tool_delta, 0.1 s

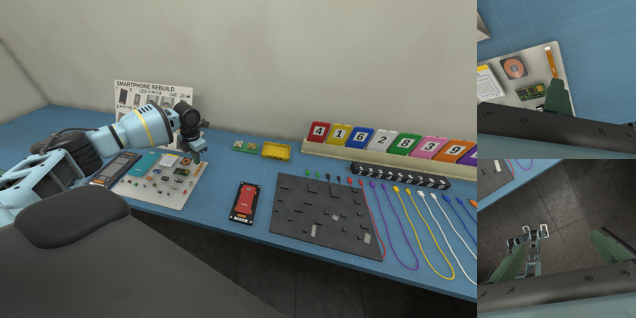R 458 239 -44, 0 100 0, 88 0 -48, 110. L -172 492 516, 0 100 0, 73 0 -68, 0. Base. Head 29 43. Camera 1380, 0 68 73, 100 0 0

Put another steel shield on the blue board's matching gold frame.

R500500500500500500500 L500500500500500500501 B490465466
